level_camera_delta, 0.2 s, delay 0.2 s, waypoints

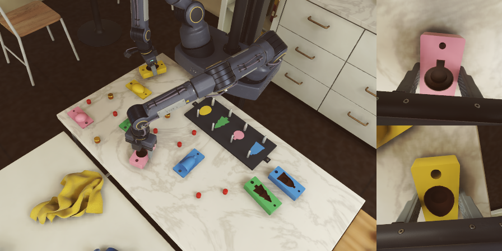R -120 1068 1163, 18 98 10, -46 0 89, 58. L -124 1069 675, 0 100 -1, 92 0 -38, 58. Base. Camera 1956, 4 79 61, 100 -5 0

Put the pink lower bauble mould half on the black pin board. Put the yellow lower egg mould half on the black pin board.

R535440467499448500490 L565439518500450501490 B500499500
